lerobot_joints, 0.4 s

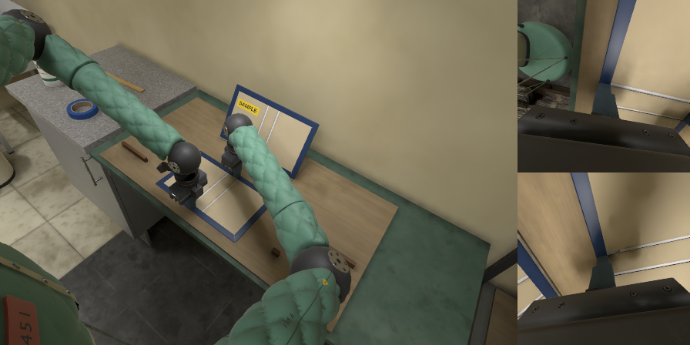R joints 58 -5 -81 71 55 -89 -29, 707 317 25, 0 0 -100, -98 -21 0, 0. L joints 71 64 -110 127 60 -67 -7, 511 300 25, 0 0 -100, 98 22 -1, 0. Torso joints 857. Camera 260 -231 812, 48 48 -74, 76 -65 7
{"right_j1.pos": 57.6, "right_j2.pos": -5.1, "right_j3.pos": -81.0, "right_j4.pos": 70.7, "right_j5.pos": 55.4, "right_j6.pos": -89.3, "right_j7.pos": -28.6, "right_grip.pos": 0, "left_j1.pos": 71.5, "left_j2.pos": 63.8, "left_j3.pos": -109.6, "left_j4.pos": 126.7, "left_j5.pos": 59.5, "left_j6.pos": -67.4, "left_j7.pos": -6.7, "left_grip.pos": 0, "t1.pos": 857.4}

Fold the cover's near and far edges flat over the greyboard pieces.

{"right_j1.pos": 58.6, "right_j2.pos": -4.9, "right_j3.pos": -81.1, "right_j4.pos": 71.6, "right_j5.pos": 56.5, "right_j6.pos": -89.8, "right_j7.pos": -28.0, "right_grip.pos": 0, "left_j1.pos": 72.1, "left_j2.pos": 64.3, "left_j3.pos": -109.1, "left_j4.pos": 127.7, "left_j5.pos": 60.2, "left_j6.pos": -68.2, "left_j7.pos": -6.9, "left_grip.pos": 0, "t1.pos": 857.6}
